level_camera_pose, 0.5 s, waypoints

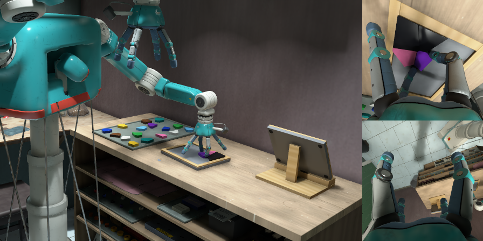R -77 172 1080, 0 100 0, 36 0 93, 126, tips 0 -73 123, 72 0 123, 0 72 123, -72 0 123. L 123 640 1744, 3 100 2, 29 1 -96, 41, tips 0 26 123, 89 0 115, 0 -28 123, -88 0 115. Base. Camera 676, 1 28 96, 100 -5 0
R481543520500600500536500593126t500500500i500500500m500500500r500500500 L531660686503600502529501404041t500500500i500500500m500500500r500500500 B500500500

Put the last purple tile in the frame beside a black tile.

L521653703503600501525501403064t500513500i507500494m500489500r492500494
